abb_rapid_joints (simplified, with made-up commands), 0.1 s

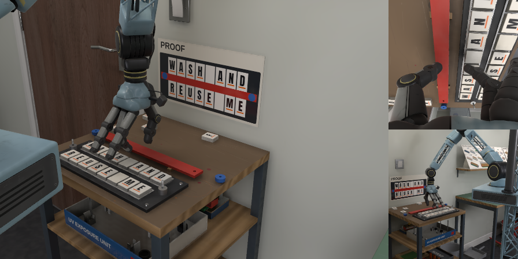R joints 25 46 34 116 -48 33 -119, 636 26 63, -1 -1 -100, -96 29 1, 50, tips 0 -38 176, 30 124 157, 0 36 177, -30 124 157. Torso joints 553. Base. Camera -215 -483 524, 85 34 -40, 38 -92 2
MoveAbsJ [24.5,46.2,34.0,116.2,-48.4,33.3,-119.3], v10, fine, tool0;
g_MoveTo 50.3;
Set_thumb [0.0,-38.0,175.6];
Set_index [30.3,124.0,157.4];
Set_middle [0.0,35.6,177.4];
Set_ring [-30.3,124.1,157.5];
Set_torso [552.6];
Set_base [0.0,0.0,0.0];

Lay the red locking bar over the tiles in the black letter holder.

MoveAbsJ [24.2,48.6,33.4,112.5,-49.1,33.9,-120.8], v300, fine, tool0;
g_MoveTo 50.6;
Set_thumb [0.0,-38.4,175.6];
Set_index [30.3,124.5,156.9];
Set_middle [0.0,35.2,177.4];
Set_ring [-30.3,124.2,158.1];
